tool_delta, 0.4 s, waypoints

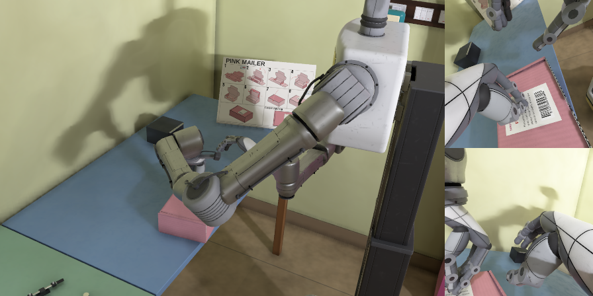R 38 865 1407, -70 64 32, -32 -68 67, 51, tips 13 17 134, 25 85 135, 7 85 136, -11 85 131. L -49 946 1349, -2 99 -15, -11 -15 -98, 0, tips 19 -51 131, 25 -57 136, 5 -45 130, -11 -55 131. Base. Camera 1051, 2 51 86, 100 -3 0

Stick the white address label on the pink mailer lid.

R466545500522500476510t500495500i500504500m500505500r500505500 L510499522500500500500t501494496i499510496m501495503r500500500 B500500500
